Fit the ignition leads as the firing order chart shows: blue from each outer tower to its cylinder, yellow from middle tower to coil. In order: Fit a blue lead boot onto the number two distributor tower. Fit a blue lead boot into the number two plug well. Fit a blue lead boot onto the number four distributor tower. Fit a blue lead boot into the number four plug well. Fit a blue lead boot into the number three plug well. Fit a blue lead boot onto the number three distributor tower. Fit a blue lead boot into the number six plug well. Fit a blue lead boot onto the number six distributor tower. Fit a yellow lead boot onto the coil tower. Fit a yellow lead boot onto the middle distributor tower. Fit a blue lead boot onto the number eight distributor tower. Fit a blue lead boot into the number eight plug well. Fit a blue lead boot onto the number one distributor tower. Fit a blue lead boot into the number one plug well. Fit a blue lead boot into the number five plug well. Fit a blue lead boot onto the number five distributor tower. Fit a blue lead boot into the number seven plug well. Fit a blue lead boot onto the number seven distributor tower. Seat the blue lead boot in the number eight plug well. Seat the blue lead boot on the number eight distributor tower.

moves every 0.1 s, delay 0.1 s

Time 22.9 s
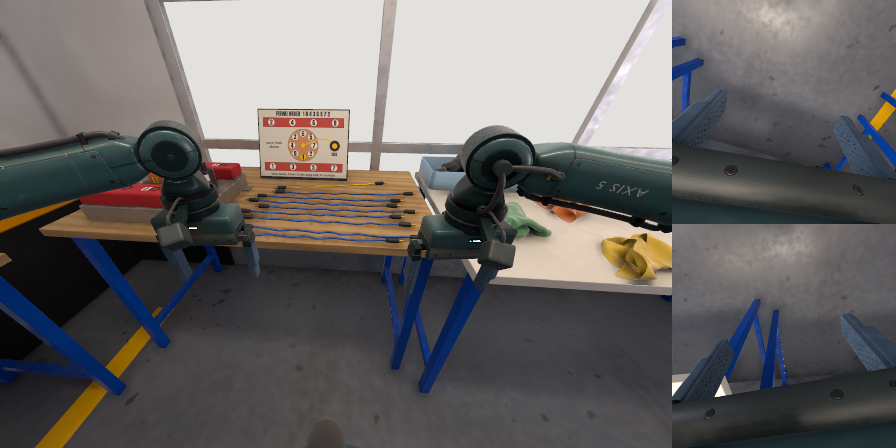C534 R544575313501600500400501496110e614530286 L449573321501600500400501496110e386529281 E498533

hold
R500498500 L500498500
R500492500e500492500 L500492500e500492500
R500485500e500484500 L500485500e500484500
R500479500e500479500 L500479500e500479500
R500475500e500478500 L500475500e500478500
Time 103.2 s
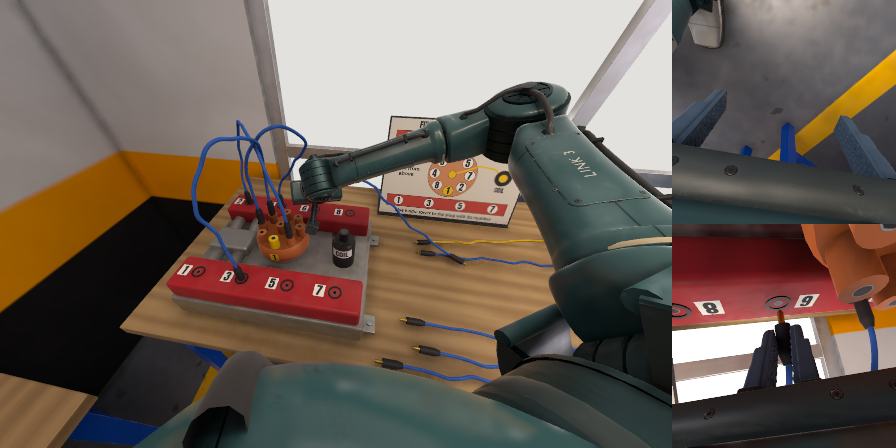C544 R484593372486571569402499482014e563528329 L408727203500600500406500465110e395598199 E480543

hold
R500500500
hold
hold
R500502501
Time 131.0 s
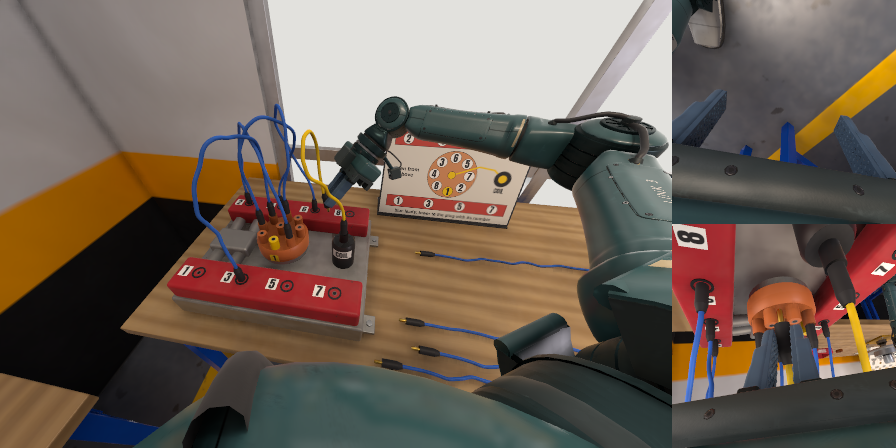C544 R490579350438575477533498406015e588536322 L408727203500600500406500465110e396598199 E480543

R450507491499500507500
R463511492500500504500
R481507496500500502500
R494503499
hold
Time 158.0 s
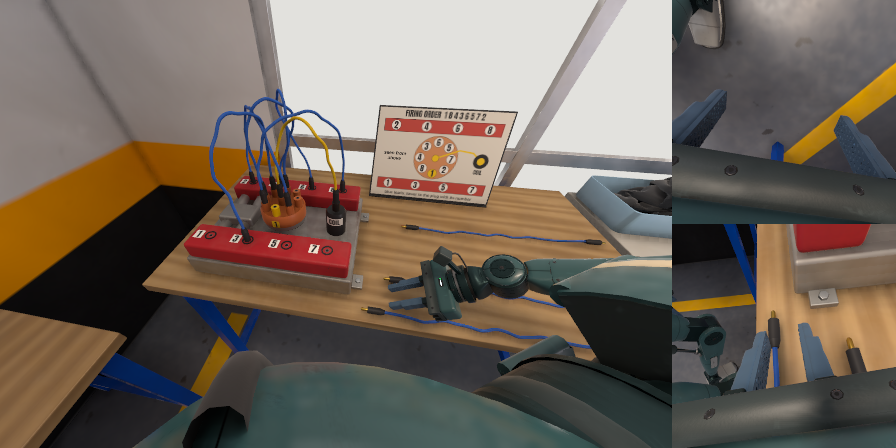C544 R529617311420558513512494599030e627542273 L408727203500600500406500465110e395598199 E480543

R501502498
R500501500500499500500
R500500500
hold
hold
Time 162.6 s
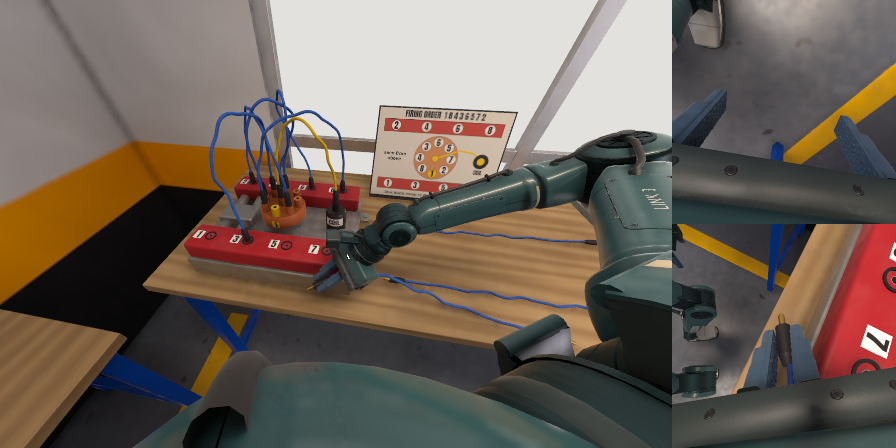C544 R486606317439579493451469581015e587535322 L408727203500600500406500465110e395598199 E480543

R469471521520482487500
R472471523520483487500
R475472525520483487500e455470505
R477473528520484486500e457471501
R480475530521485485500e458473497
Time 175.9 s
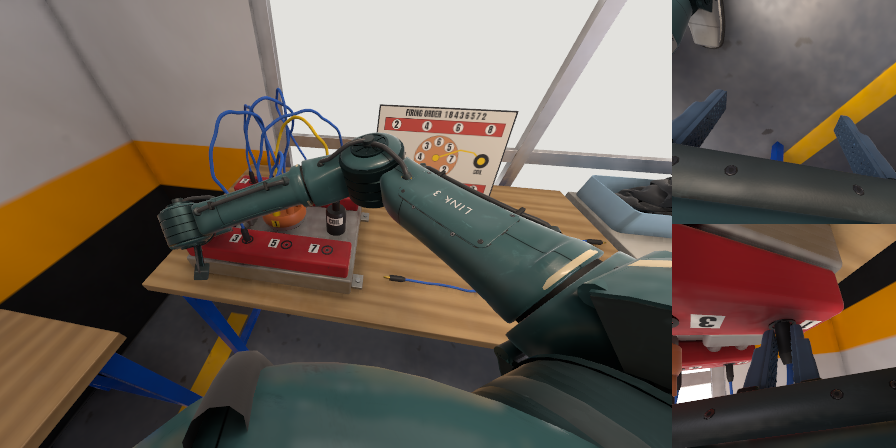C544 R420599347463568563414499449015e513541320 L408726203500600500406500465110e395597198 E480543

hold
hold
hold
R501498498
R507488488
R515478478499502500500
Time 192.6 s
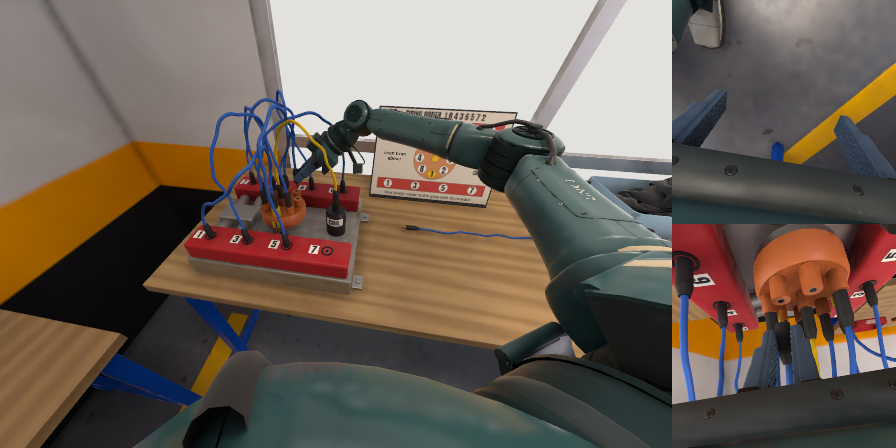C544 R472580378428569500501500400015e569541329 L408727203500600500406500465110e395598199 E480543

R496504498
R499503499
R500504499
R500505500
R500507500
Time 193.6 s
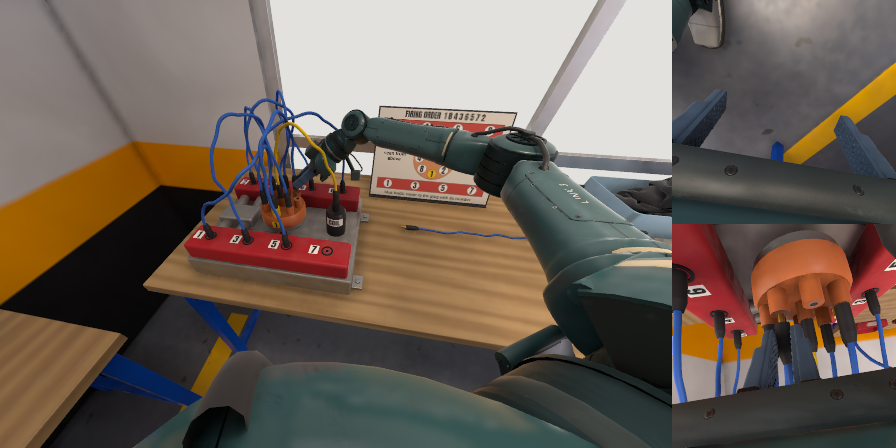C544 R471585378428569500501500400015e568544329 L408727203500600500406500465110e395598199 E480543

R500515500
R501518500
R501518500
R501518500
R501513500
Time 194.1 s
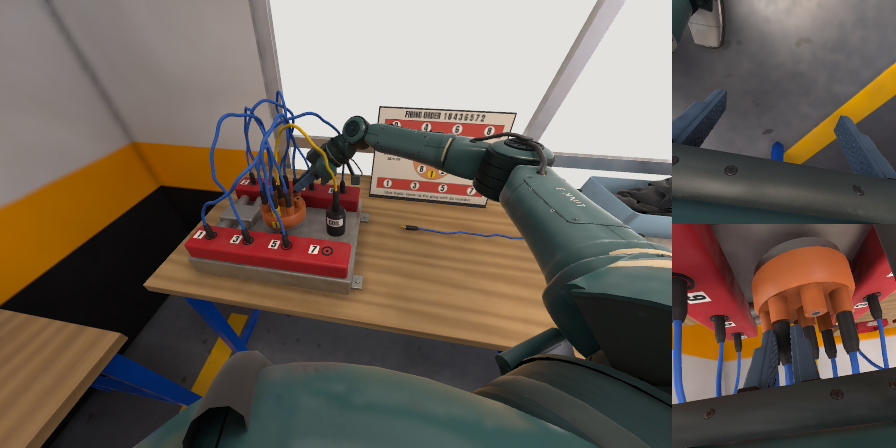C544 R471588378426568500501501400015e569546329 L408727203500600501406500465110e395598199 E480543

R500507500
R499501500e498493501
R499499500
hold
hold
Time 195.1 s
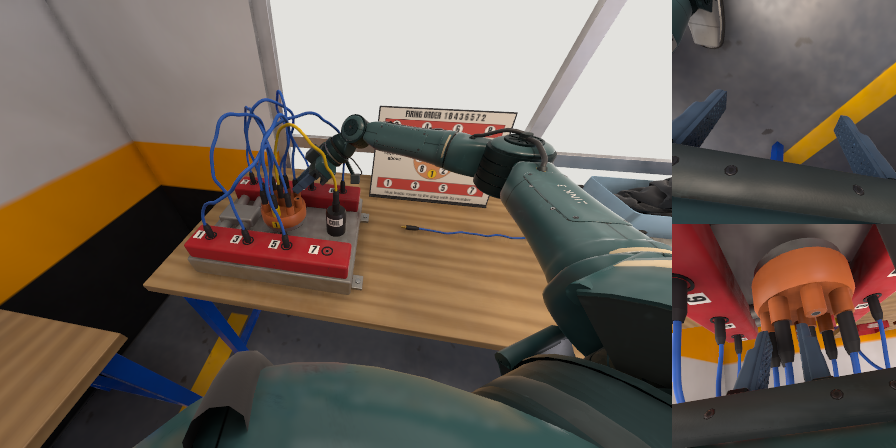C544 R471587378428569500500500400027e568544329 L408727203500600500406500465110e395598199 E480543

R518483500
R523480500497504500500
R519487501491513500500
R513497502485519500500
R509504503483522501500
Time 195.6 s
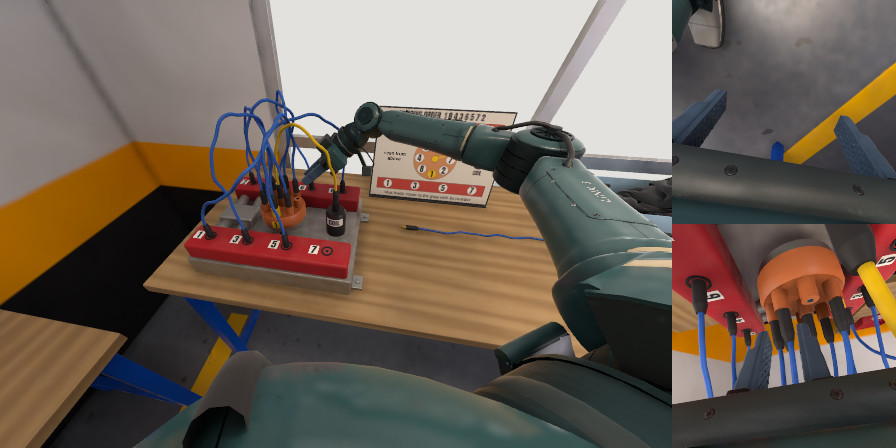C544 R480581378428570503487491401027e577540327 L408727203500600500406500465110e395598199 E480543

R509507503482524502503e509493496
R510508503482524502500
R512506504482524503500
R514505504482523503500
R516505503482523504500
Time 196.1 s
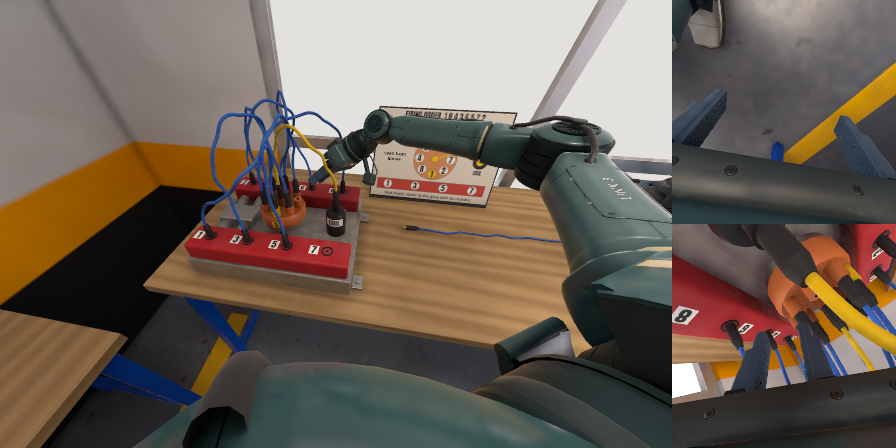C544 R485584380429569512447459426030e582538325 L408727203500600500406500465110e396598199 E480543

R518504503482523504500
R521503503482523504500
R523502503482523505500e516493491
R525503502482522506500e516494491
R527502501481522506500
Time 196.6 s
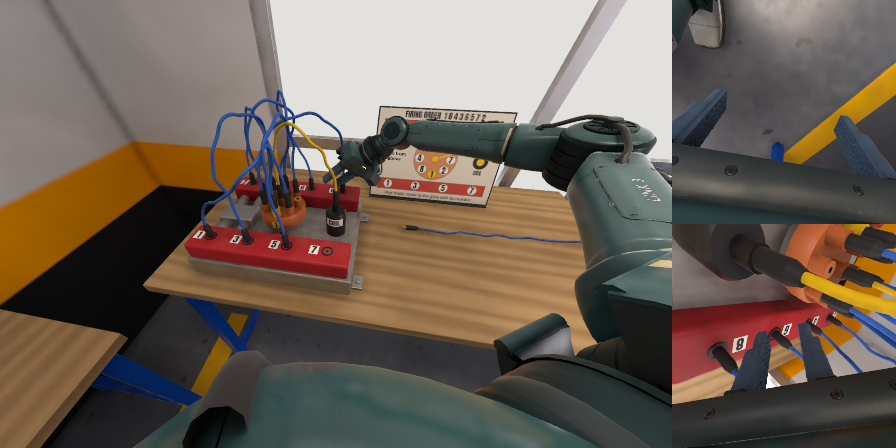C544 R497586382430569519428436473030e591535320 L408727203500600500406500465110e395598199 E480543

R529503501481522506500
R530504500481522506500
R532504499481521506500
R533505498481521506500
R535506498480521506500
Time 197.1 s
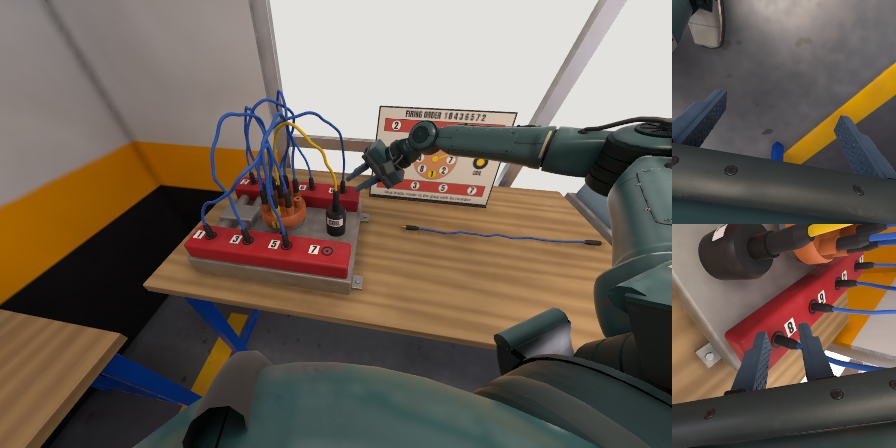C544 R512588382431569523435428523030e599535314 L408727203500600500406500465110e395598199 E480543

R537508497479521507500
R538510496480520507500e517501483
R539513494480519507500
R540515494479519507500
R540518494478519506500
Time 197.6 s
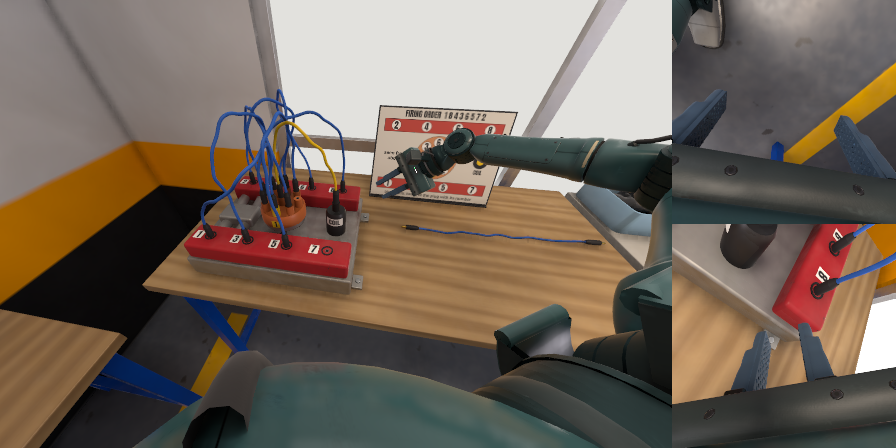C544 R532592380432570523462440571030e609536305 L408727203500600500406500465110e395598198 E480543

R541522493478519506500
R542525493478519506500
R542529494477518506500
R541532497477517506500
R537532502480515505500
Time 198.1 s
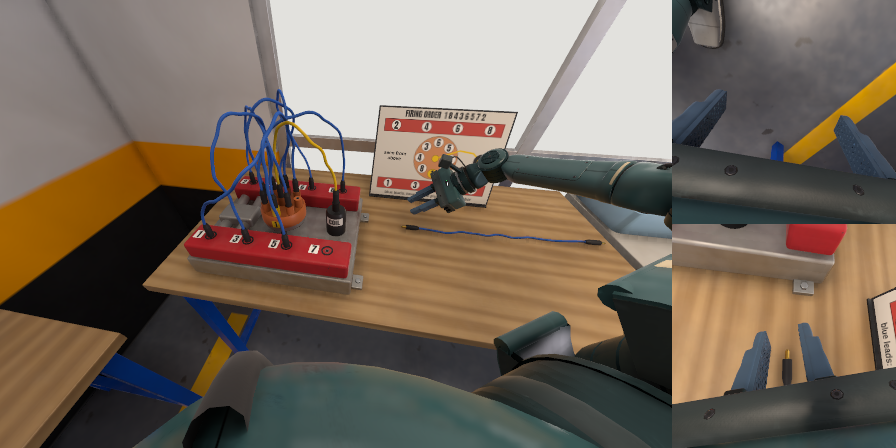C544 R557606376431571517502479598030e614541300 L408727203500600500406500465110e395598199 E480543

R530527508485511503500e489516512
R519518509491506501500
R508510504496503500500
hold
hold
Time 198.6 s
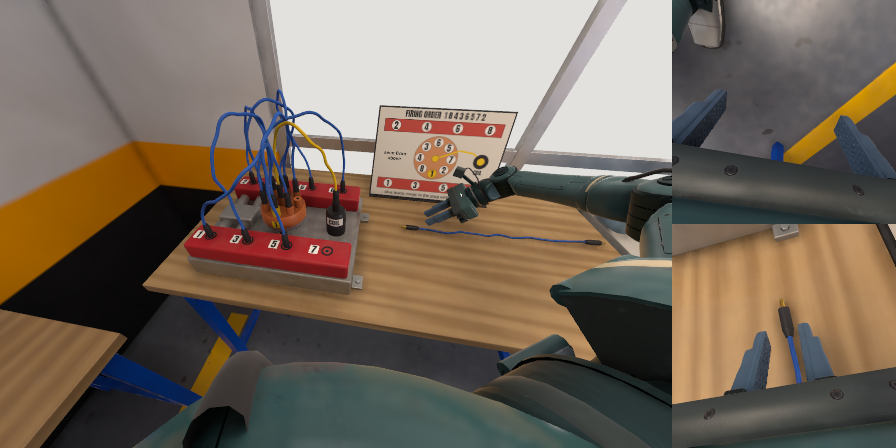C544 R568617379430571512518500598030e610546304 L408727203500600500406500465110e395598198 E480543

hold
R492509502500498500495
R484518504500497500500e489515510
R481522504500497500500e488519509
R484521503500498500500e489517507
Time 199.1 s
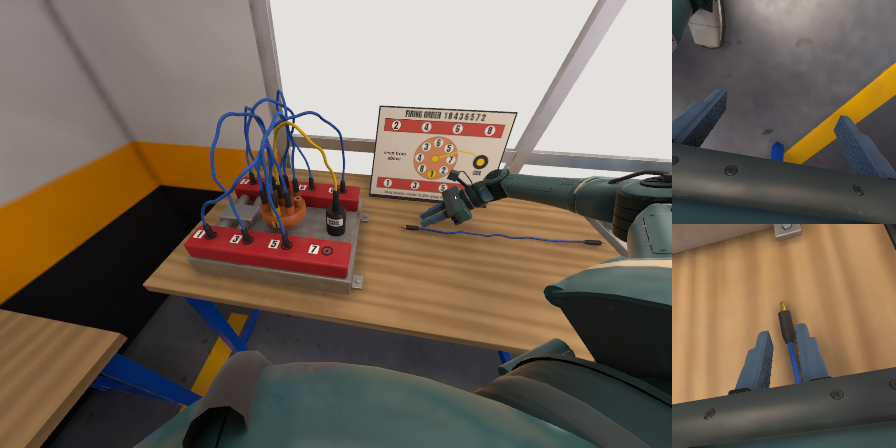C544 R565621380430571511515500599025e608549306 L408727203500600500406500465110e395598199 E480543

R487517503e491514505
R490513502500500500475e494511502
R495507501
hold
hold
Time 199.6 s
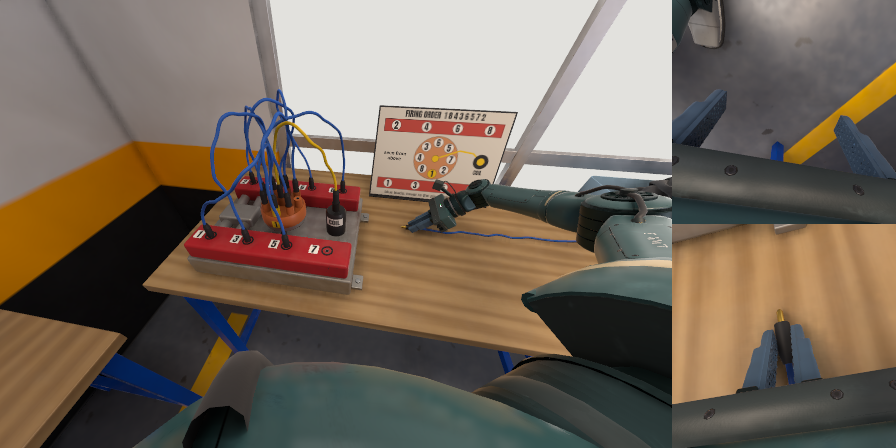C544 R558629381430570509513500599015e603556309 L408727203500600500406500465110e395598199 E480543

hold
hold
R494488498501498498500
R486474495504496496500e513487491
R475469486508490490500
R466471476512485485500
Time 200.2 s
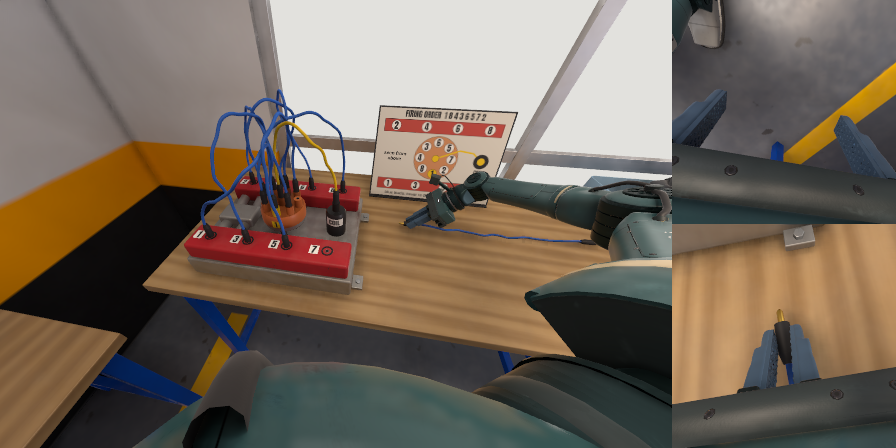C544 R552620378435575509505493600015e608551306 L408727203500600500406500465110e395598199 E480543

R462473473515483482500
R462475473515482481500
R463476474514482481500
R464476476515483481500
R466476477515483481500
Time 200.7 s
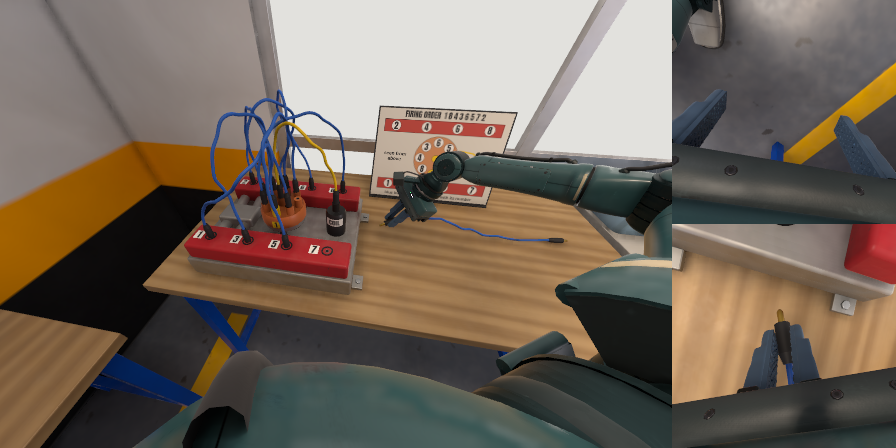C544 R532606364461590517466469589015e610543305 L408727203500600500406500465110e395598199 E480543

R467477478515483480500
R468479480515484480500e475487522
R469481480515484480500e471486525
R470483478514484480500e465487526
R470486477514484480500e460486526
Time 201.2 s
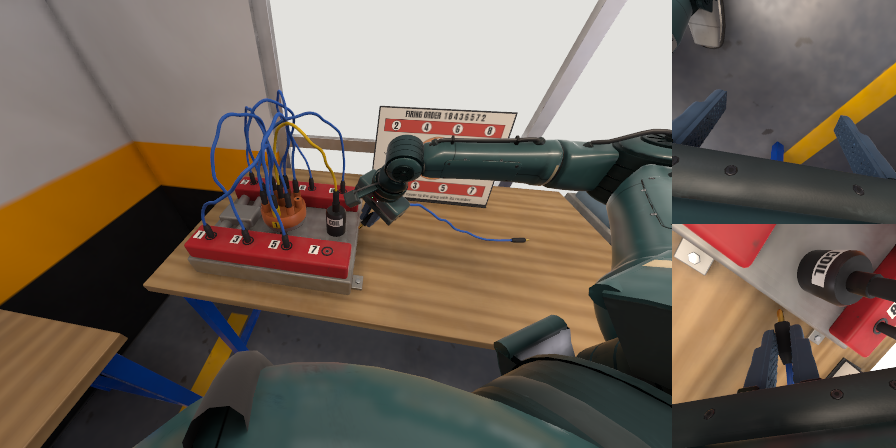C544 R515594352488592536429466562015e596536317 L408727203500600500406500465110e395598199 E480543

R470489477515484479500
R470492477515484479500
R470497476514484479500e440484521
R471501475514484479500e432483515
R474505478513486481500
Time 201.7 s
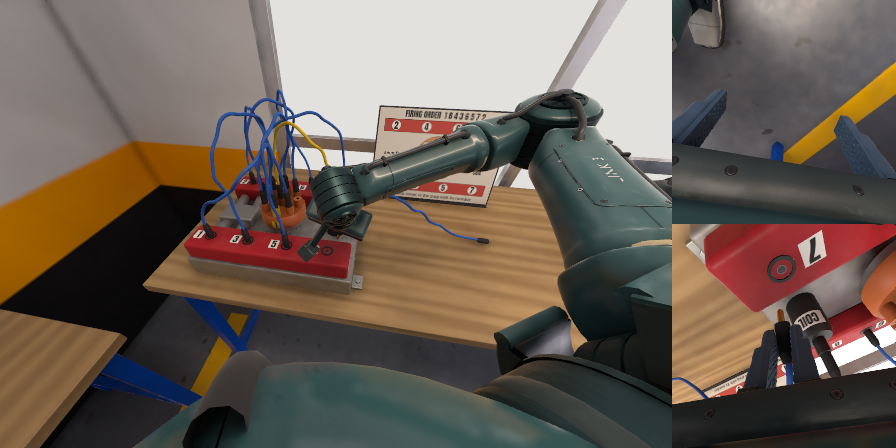C544 R499591339507579561405487529015e564528329 L408727203500600500406500465110e395598199 E480543

R479509481510488484500
R488507489505493491500
R496503497502497497500
R500500500
hold
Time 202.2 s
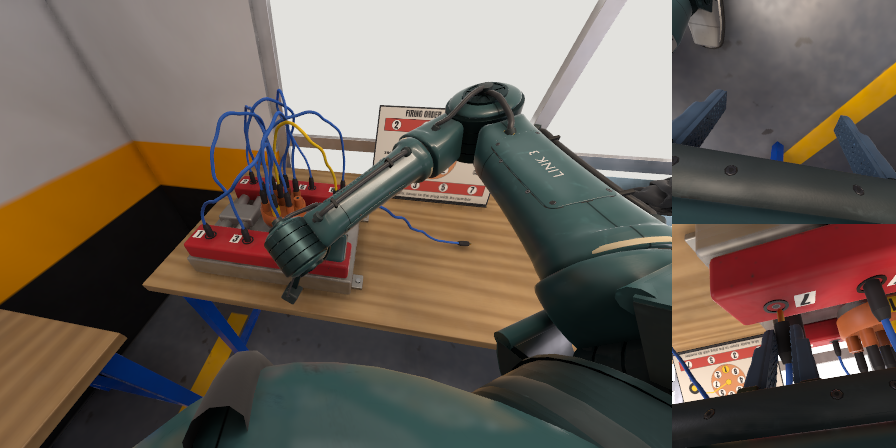C544 R493593334511571570401499516015e549528330 L408727203500600500406500465110e395598198 E480543

hold
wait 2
R502500503
R504501505
R503501504
R502502502
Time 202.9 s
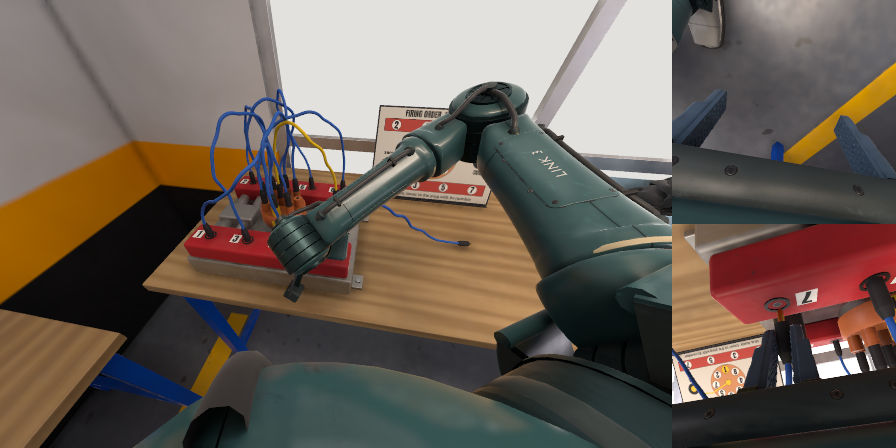C544 R494593335511571570401499516015e551528330 L408727203500600500406500465110e395598198 E480543

R501503500
R500505500
R500507500
R500508500
R500506500
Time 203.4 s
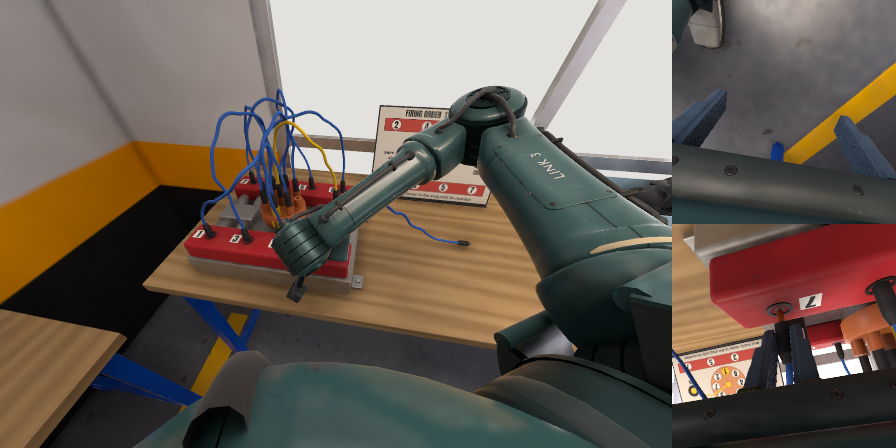C544 R495596335510571570401499516015e551530330 L408727203500600500406500465110e395598198 E480543

hold
hold
R500509500
R500515499
R500515499e494506500
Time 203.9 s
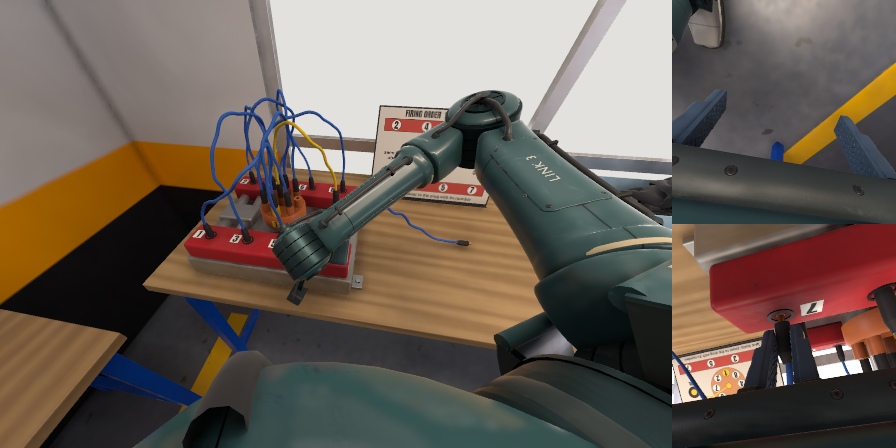C544 R494598335511570570401499516015e550531330 L408727203500600500406500465110e395598199 E480543

R500516499
R500513499
hold
R501506500
R501500500
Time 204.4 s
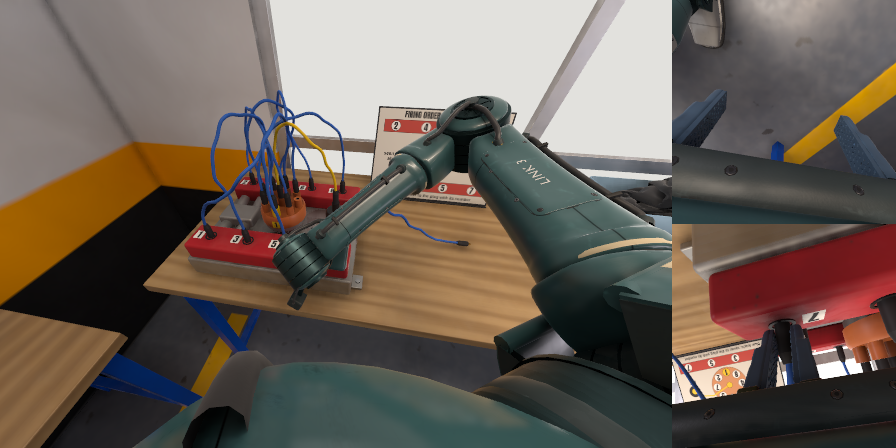C544 R494599335511569572401499517015e549532331 L408727203500600501406500465110e395598199 E480543

R501499500
hold
hold
hold
hold
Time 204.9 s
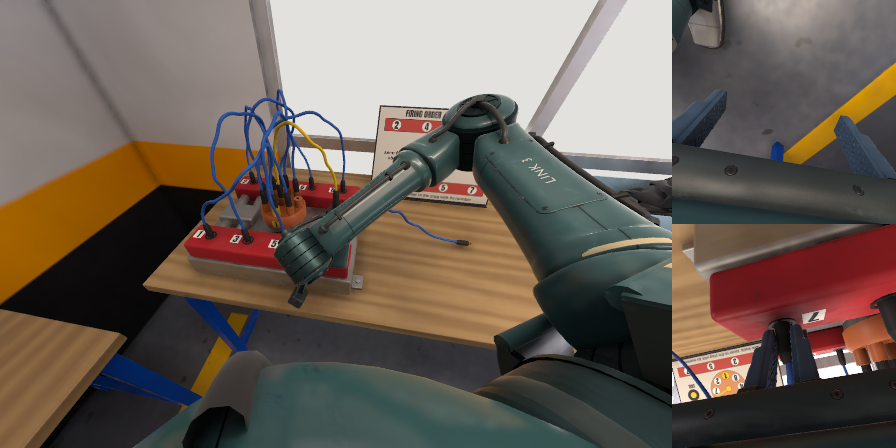C544 R495599335510571570401499516015e550532330 L408727203500600500406500465110e395598198 E480543

hold
R500499500500501499513
hold
R500499500500500500500
hold
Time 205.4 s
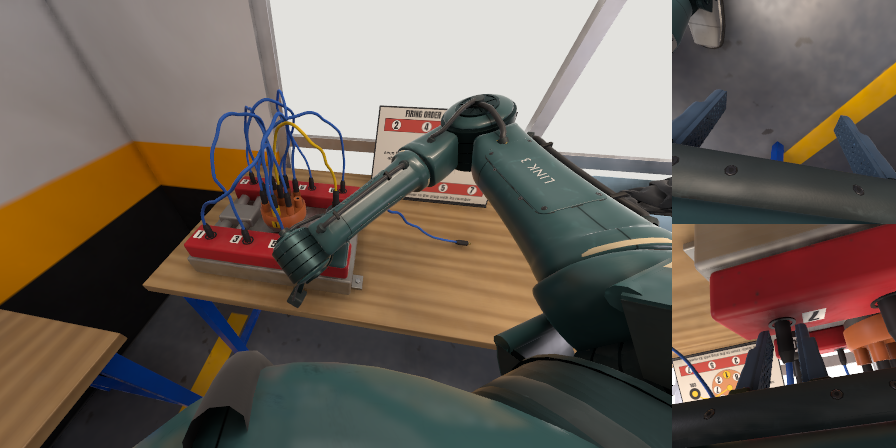C544 R495599335511571570401499517028e550532330 L408727203500600500406500465110e395598199 E480543

hold
R499493492
R497481481e490486498
R499478478495496497500e493473495
R506484482487491491500e508473495
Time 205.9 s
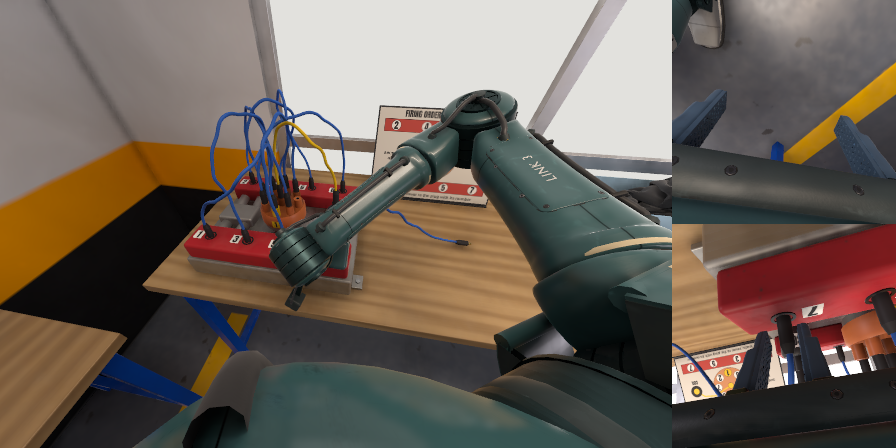C544 R494595331511571570401499517028e548529330 L408727203500600500406500465110e395598198 E480543

R517494492482487487500e528484497
R526503502480484487503e543494497
R533508508479482488500
R539509511480481489500
R543509513481480489500
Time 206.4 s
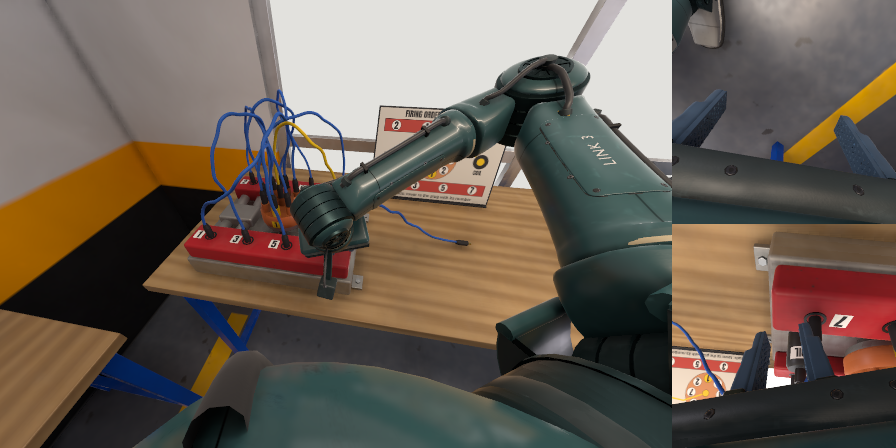C544 R505593328513587547403521488031e565521328 L408727203500600500406500465110e395598199 E480543

R546510514481479490500
R550510516481478491500e550508478
R552510517482477491500e544507477
R553510519484475492500e537510477
R555511519485475492500e532511478
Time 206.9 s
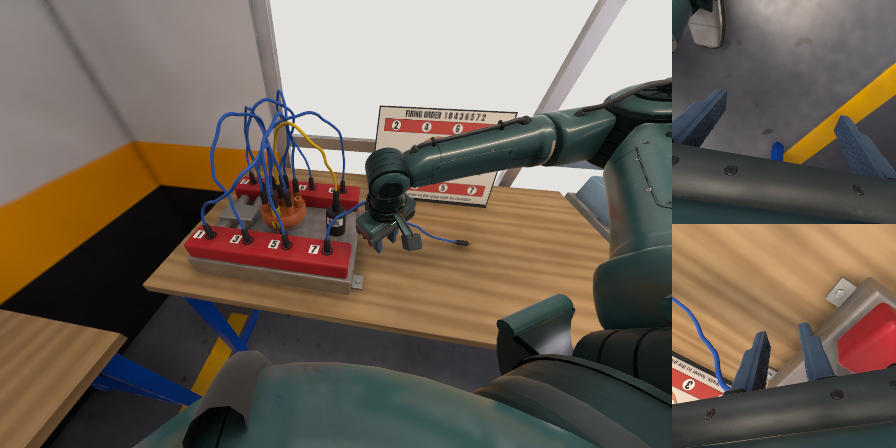C544 R531598337517597519422525443031e594526317 L408727203500600500406500465110e395598199 E480543

R556511520486474492500e526510480
R556511521486473492500e522509482
R556512522488473492500e515507486
R555513523489472492500e513509488
R553513524491472492500e511512490
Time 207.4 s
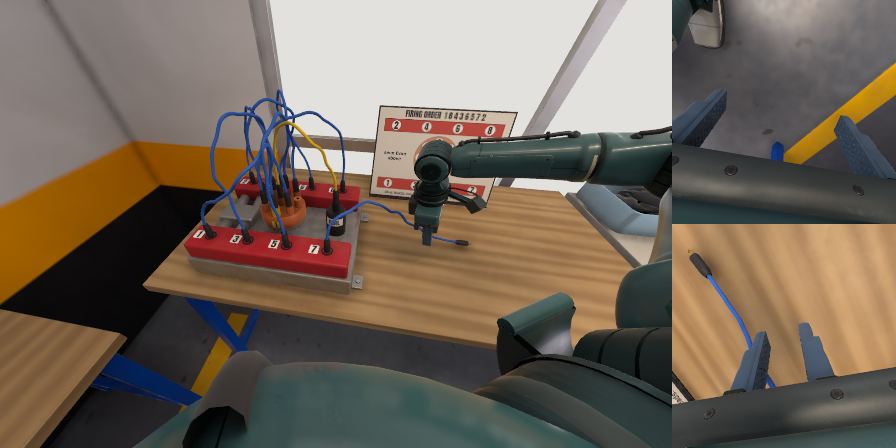C544 R561604348526597503462513408031e608531306 L408727203500600500406500465110e395598198 E480543

R552514524492472492500
R546513522494474492500
R538511518496477493500
R525507511498485495500
R510503505500494498500
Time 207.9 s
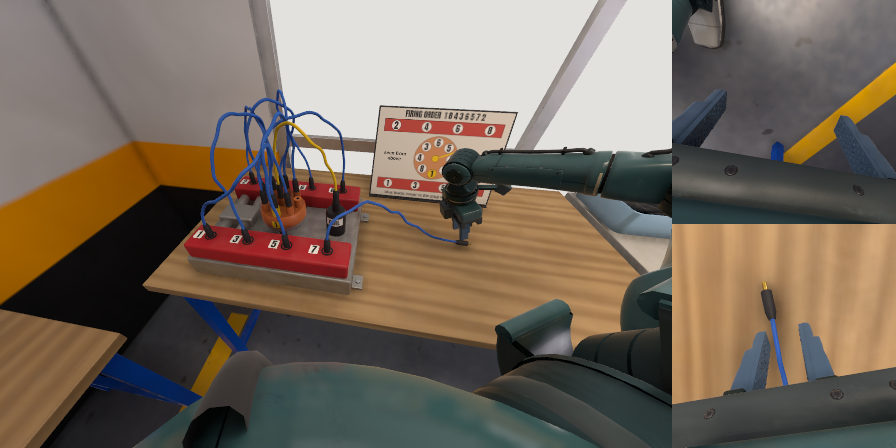C544 R589612360537593505514499401031e612536302 L408727203500600500406500465110e395598199 E480543

hold
hold
hold
hold
R504512505501501495495
R509524508502503490500
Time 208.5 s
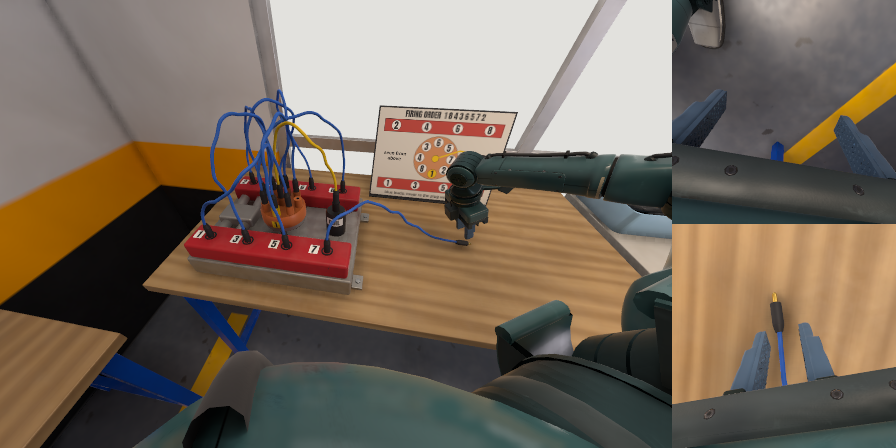C544 R590612361538592506516500401031e612536302 L408727203500600500406500465110e395598199 E480543

R511528508501503491500
R511525506501502494500
R510521503e496512505 Le500500500
R508516501501500499475e499513501
R505508500e501507499
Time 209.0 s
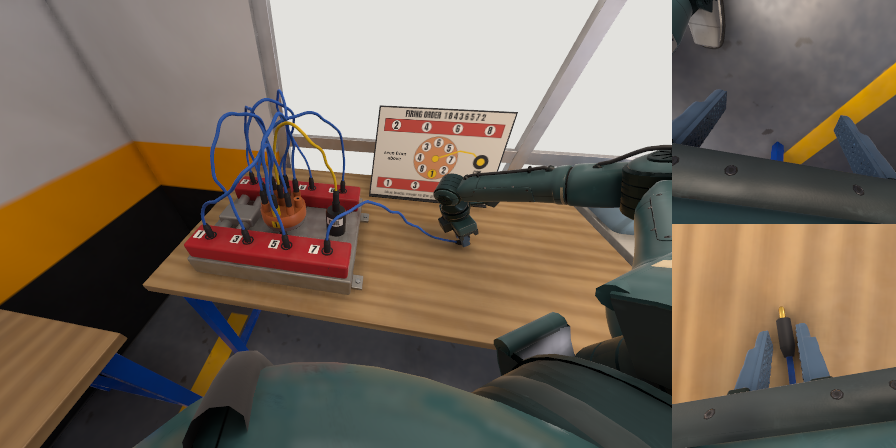C544 R595627365550586506512500401021e607542308 L408727203500600500406500465110e395598199 E480543

R501502500e501503499
R501501500500500500500
hold
hold
R497484501
